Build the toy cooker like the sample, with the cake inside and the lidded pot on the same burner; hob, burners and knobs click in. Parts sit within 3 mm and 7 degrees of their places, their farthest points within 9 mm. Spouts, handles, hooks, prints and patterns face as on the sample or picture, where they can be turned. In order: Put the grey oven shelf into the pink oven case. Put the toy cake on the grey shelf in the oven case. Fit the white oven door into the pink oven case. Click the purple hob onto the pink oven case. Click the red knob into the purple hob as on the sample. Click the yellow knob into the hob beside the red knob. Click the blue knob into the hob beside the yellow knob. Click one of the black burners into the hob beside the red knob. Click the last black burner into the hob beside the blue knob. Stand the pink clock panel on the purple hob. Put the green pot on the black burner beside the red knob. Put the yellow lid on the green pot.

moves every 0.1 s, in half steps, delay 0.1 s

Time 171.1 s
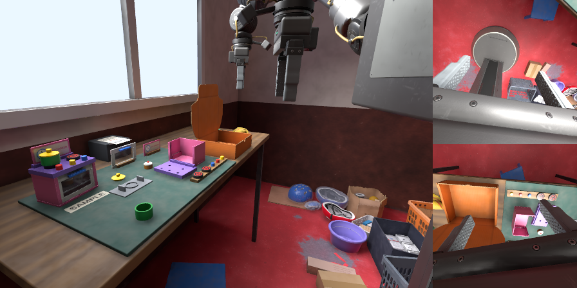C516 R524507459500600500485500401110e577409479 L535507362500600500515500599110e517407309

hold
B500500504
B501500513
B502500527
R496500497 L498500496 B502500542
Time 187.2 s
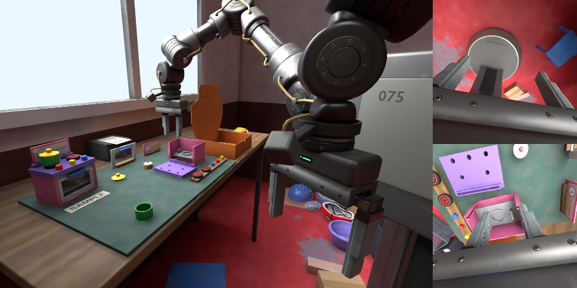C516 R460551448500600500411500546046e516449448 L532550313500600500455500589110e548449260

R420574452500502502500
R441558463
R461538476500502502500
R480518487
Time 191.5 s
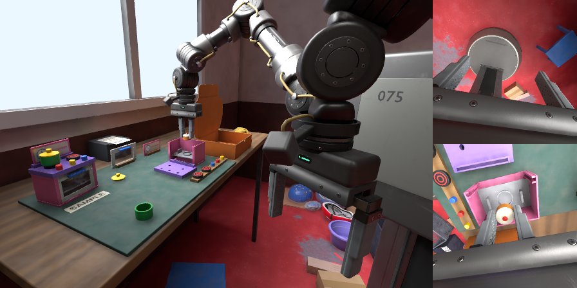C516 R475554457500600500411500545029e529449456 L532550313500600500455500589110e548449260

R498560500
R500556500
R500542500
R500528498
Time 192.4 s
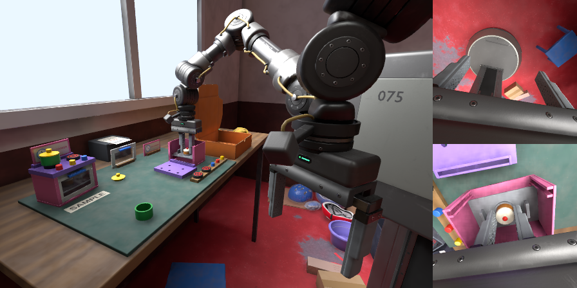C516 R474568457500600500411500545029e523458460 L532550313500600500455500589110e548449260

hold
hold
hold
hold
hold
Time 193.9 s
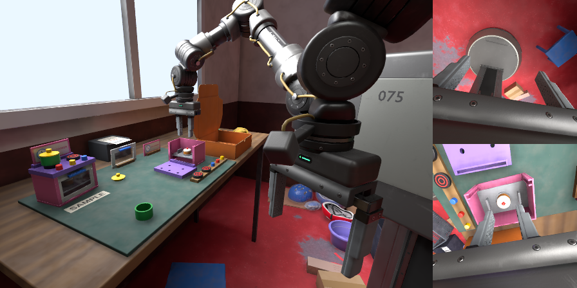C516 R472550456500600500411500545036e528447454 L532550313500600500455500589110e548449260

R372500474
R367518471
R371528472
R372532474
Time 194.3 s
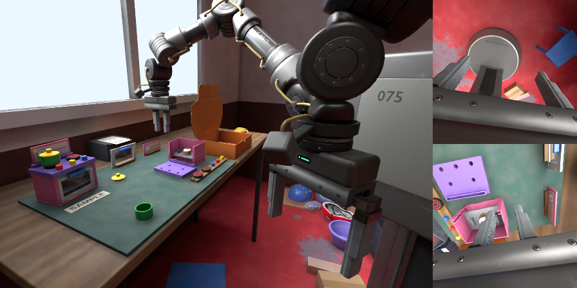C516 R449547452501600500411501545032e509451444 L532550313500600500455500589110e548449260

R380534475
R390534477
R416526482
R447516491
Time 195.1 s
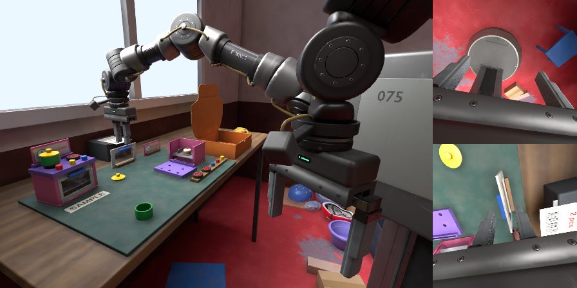C516 R418556445501600500411500545032e483470426 L532550313500600500455500589110e548449260

hold
R500510500
R500520500
R500530500
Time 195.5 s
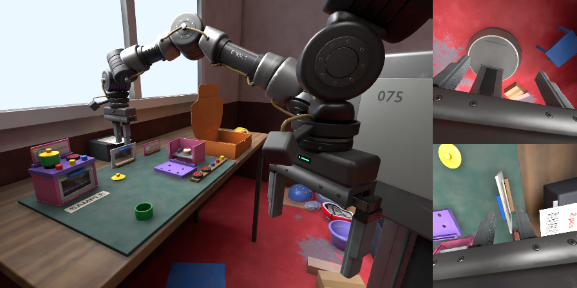C516 R418557445500600500411500545032e483470426 L532550313500600500455500589110e548449260

R500534500
R502532500
R502526500
hold
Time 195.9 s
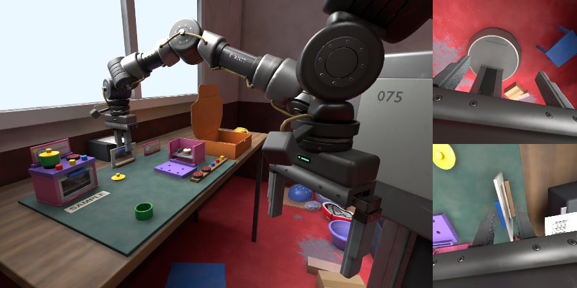C516 R418564445500600500411500545032e482473427 L532550313500600500455500589110e548449260

R500504498
hold
R500500498500500500468
R500500500
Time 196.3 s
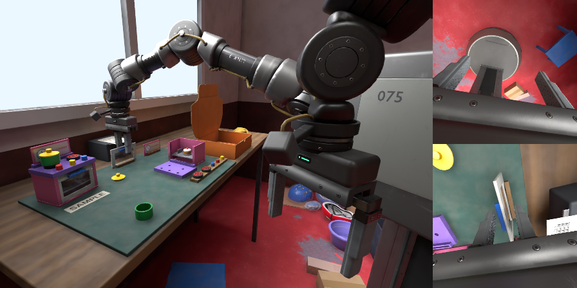C516 R418565445500600500411500545032e482474427 L532550313500600500455500589110e548449260

hold
hold
hold
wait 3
R500484500
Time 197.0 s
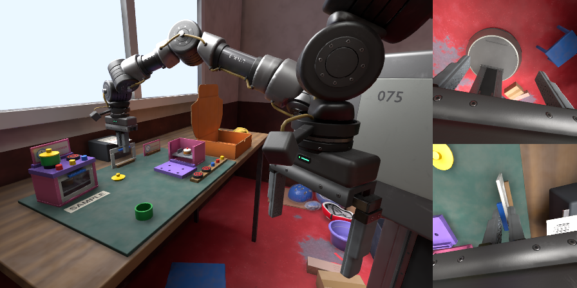C516 R418565445500600500411500545011e482474427 L532550313500600500455500589110e548449260

R502466500
R510446499500508500500
R524434499500520500500
R546428500500538500500
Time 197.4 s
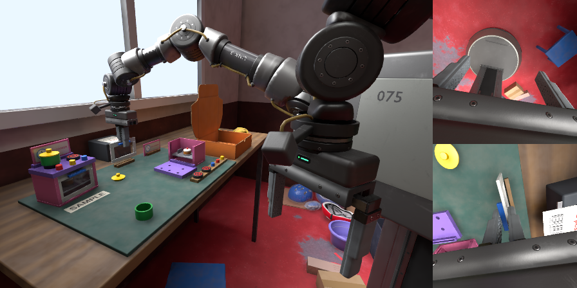C516 R419558445500600500413500548011e483471427 L532550313500600500455500589110e548449260

R564430503500556500500
R578440505500566500500
R582452505500570498500
R584462504500572498500
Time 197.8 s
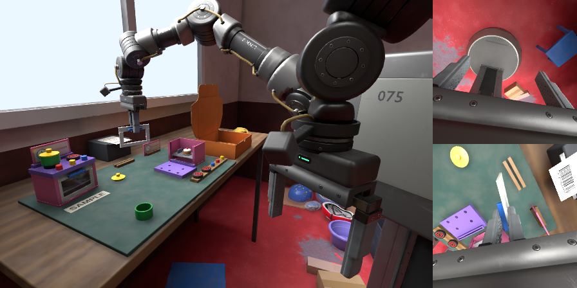C516 R431545446499600500436499577011e494458433 L532550313500600500455500589110e548449260

R584470504500574498500
R584480504500572498500
R586486504500572498500
R586494504500574498500e571514571
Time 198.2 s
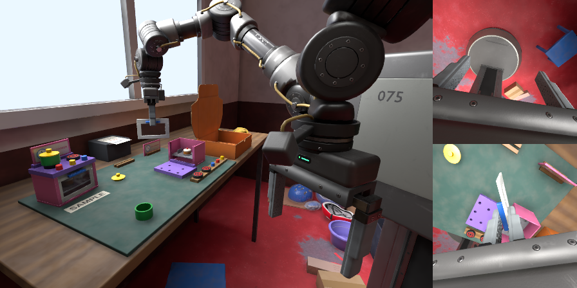C516 R448539447500600500480500598011e509453445 L532550313500600500455500589110e548449260

R584500504500574500500e569518566
R576508505500568500500e564508547
R570512504500560498500e556500532
R552510501500546498500e541502524
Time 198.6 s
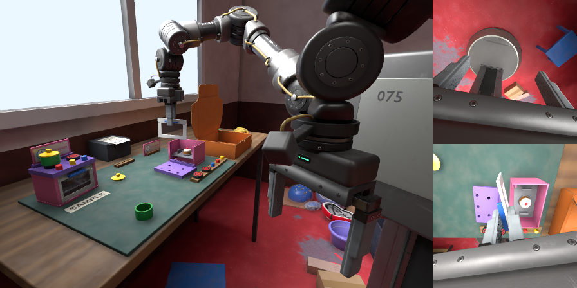C516 R464540448499600500528500596011e523455458 L532550313500600500455500589110e548449260

R535508499500530498500
R516504500500514500500
hold
hold
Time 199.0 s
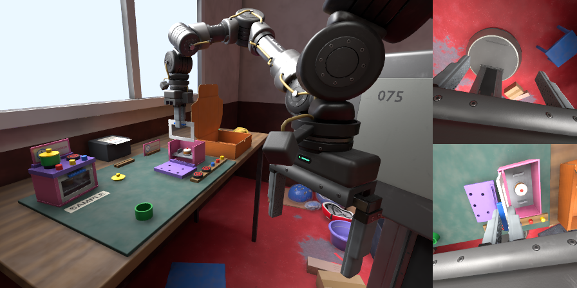C516 R470541448500600500546500589011e529456461 L532550313500600500455500589110e548449260

R500500498
hold
R500504500
R498512500
R498518500
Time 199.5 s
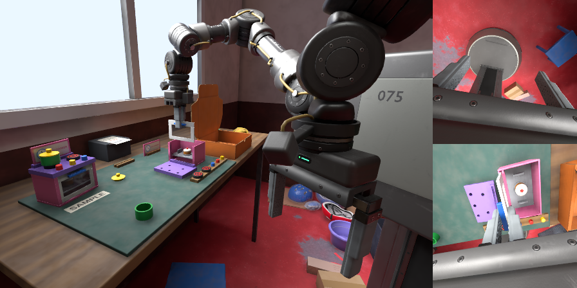C516 R470542448500600500545500589011e529456462 L532550313500600500455500589110e548449260

R500520500
R500516500
R502514500
R500510500
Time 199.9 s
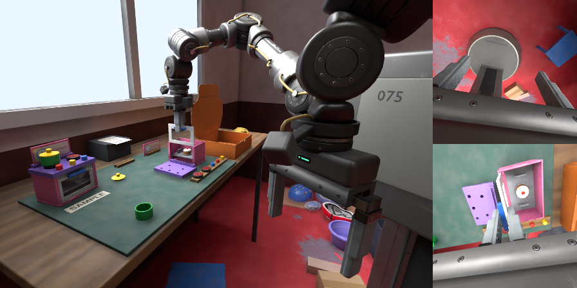C516 R470545448500600500545500589011e528458463 L532550313500600500455500589110e548449260

hold
hold
hold
hold
R502514498
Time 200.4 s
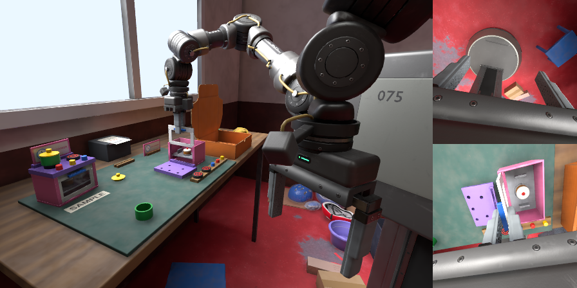C516 R470546448500600500545500589011e528459463 L532550313500600500455500589110e548449260

R502530498
R500546500
R498554500
R500558500
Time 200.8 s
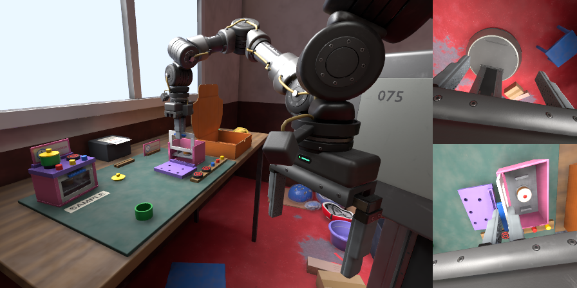C516 R470553448500600500546500589011e526462465 L532550313500600500455500589110e548449260

R502554498
R500540500
R500526500500500500510
R500512500
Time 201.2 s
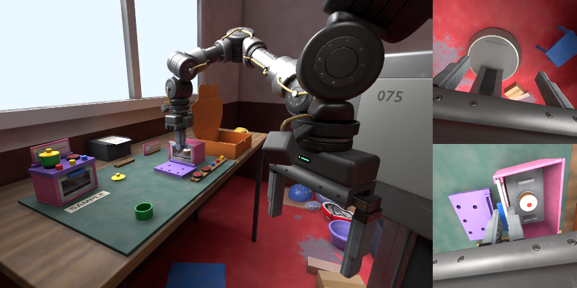C516 R470563448500600500545500589011e524469467 L532550313500600500455500589110e548449260

hold
hold
hold
hold
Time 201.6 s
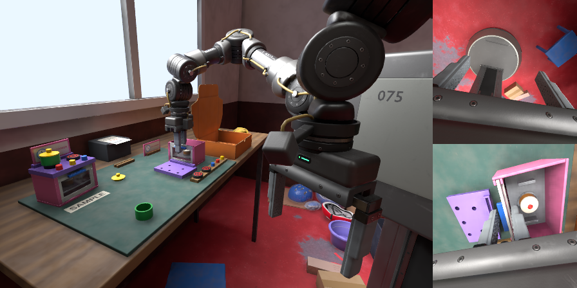C516 R470564448500600500545500589021e523470467 L532550313500600500455500589110e548449260

R500484500
R500464498
R501438496
R502426488500502500500
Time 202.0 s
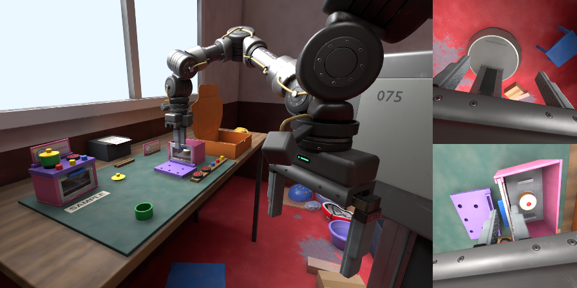C516 R470559448500600500545500589021e524468467 L532550313500600500455500589110e548449260

R501450450500504500500
R500492411500508498540
R499544403500508498540
R499576423498508500540
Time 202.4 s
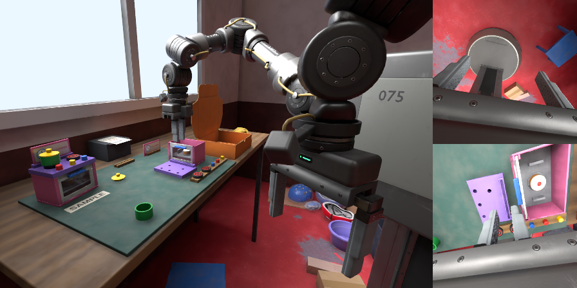C516 R470552436500600501549499587026e523462463 L532550313500600500455500589110e548449260

R500576458498504500540
R501556482498502500540
R501528496500500502530
R500508498500500502500
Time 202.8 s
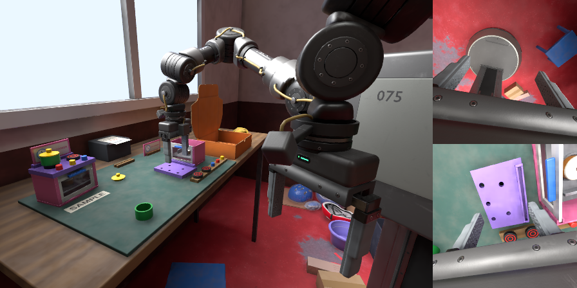C516 R470565428501600500551500586083e514469462 L532550313500600500455500589110e548449260

R500498498
hold
hold
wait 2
R502514500
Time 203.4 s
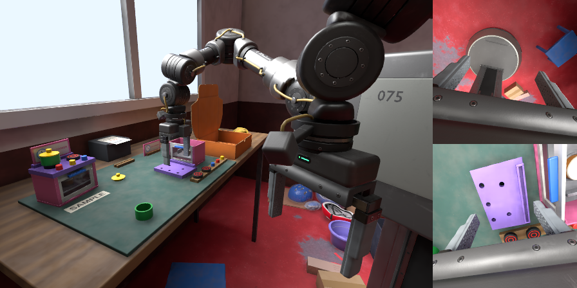C516 R470566428500600500551500586092e514470462 L532550313500600500455500589110e548449260

R500526500
R500538500
R500540500
R502538500
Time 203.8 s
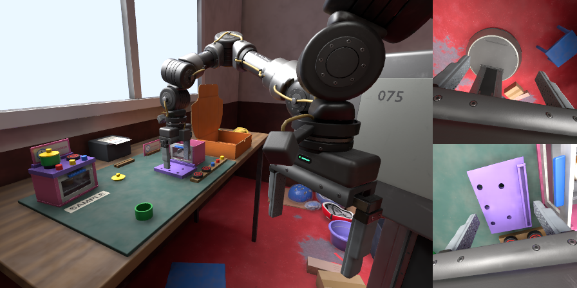C516 R469570428500600500551500586092e512473463 L532550313500600500455500589110e548449260

R502530500
R500516500
hold
hold
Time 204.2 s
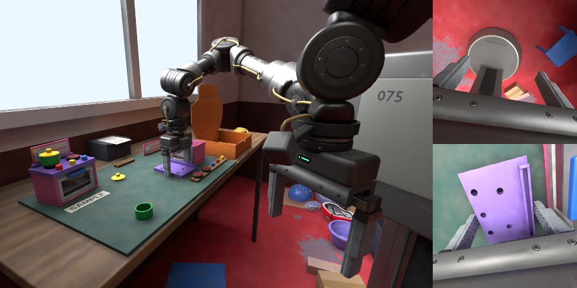C516 R470576428500600500551500586092e510477463 L532550313500600500455500589110e548449260

R500500500500500500460
R500500500500500500460
R500500500500500500460
R500500500500500500460
R500498500500500500490
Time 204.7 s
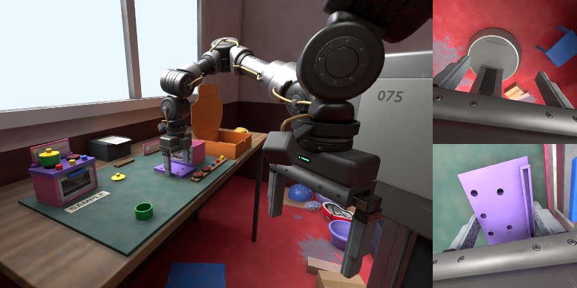C516 R470576428500600500551500586083e510477463 L532550313500600500455500589110e548449260

R500498500500500500490
R500500500500500500490
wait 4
R500484498
R500466498
R500446500
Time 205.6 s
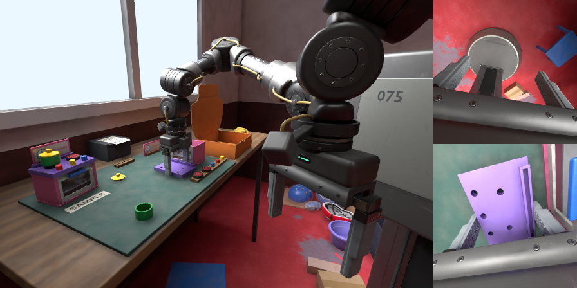C516 R469575428500600500551500586083e511477463 L532550313500600500455500589110e548449260

R502432500
R503424505
R506422515
R516422547500496500500
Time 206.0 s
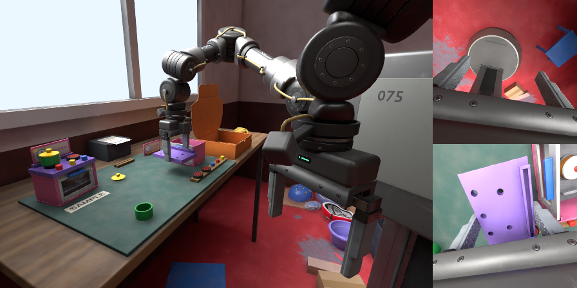C516 R470561429500600500551500586083e515469462 L532550313500600500455500589110e548449260

R525424578500494500500e575456513
R532440601500494500500e582464518
R534464606500494498500
R527486584
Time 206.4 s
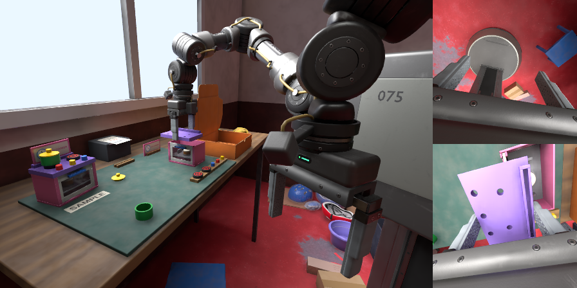C516 R475548444499600499548501588083e529461465 L532550313500600500455500589110e548449260

R516498557502496500500
R509502525502498500500
R505502509
hold
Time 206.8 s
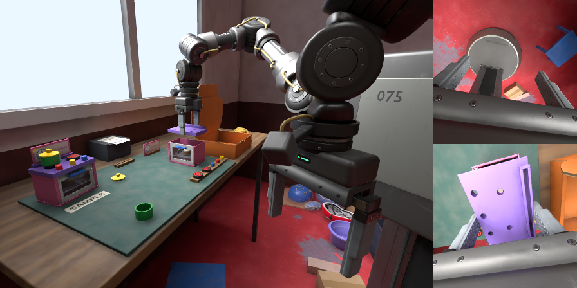C516 R478548454500600500546500589083e536460467 L532550313500600500455500589110e548449260

hold
hold
R494512501
R489524505
R489536505
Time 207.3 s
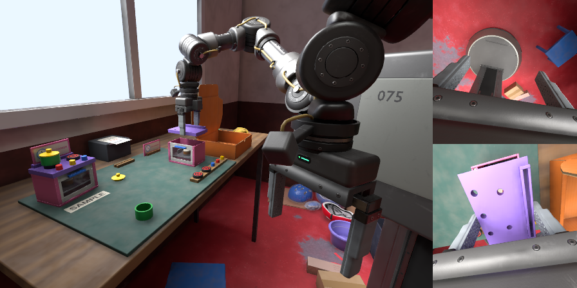C516 R478548455500600500546500589083e536460467 L532550313500600500455500589110e548449260

R494538503
R498532500
R502524500
R502520500
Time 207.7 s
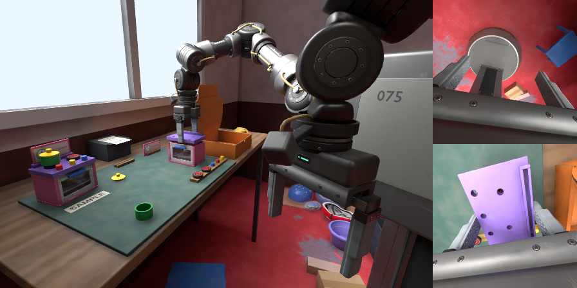C516 R476556455500600500546500589083e533465469 L532550313500600500455500589110e548449260

R500520500
R500516498500498500500
hold
hold
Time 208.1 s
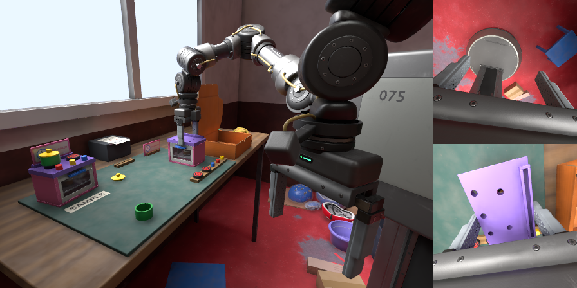C516 R476557455500600500546500589083e532466469 L532550313500600500455500589110e548449260

hold
R500522500
R500526500
R500532500
